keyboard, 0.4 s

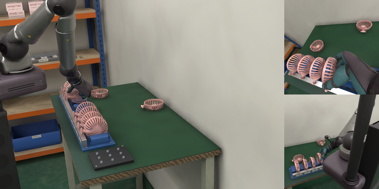R -336 541 1640, -48 68 56, 88 36 32, 60, tips 16 -3 125, 15 98 126, 6 45 63, -10 43 56, -22 42 51. Base. Camera 1408, -2 32 95, 100 5 0

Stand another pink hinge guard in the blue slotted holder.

> f13 k1 x15
